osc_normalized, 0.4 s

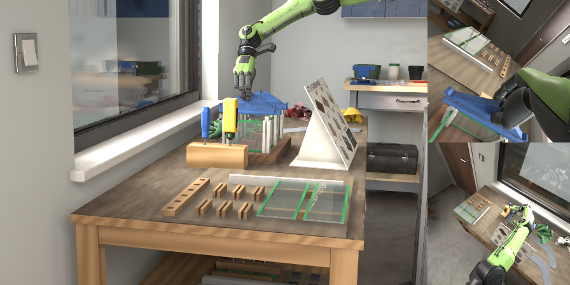R 183 -743 223, 3 0 -100, 100 -6 3, 10, tips 15 34 124, 24 58 125, 7 59 126, -10 38 62. Base. Camera 2125 -432 451, -96 -21 -19, -21 98 0

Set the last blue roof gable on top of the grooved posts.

[0.001, -0.002, 0.016, 0.000, 0.000, 0.000, 1.00, 0.000, 0.000, 0.000, 0.000, 0.000, 0.000, 0.000, 0.000, 0.000, 0.000, 0.000, 0.000, 0.000, 0.000, 0.000]
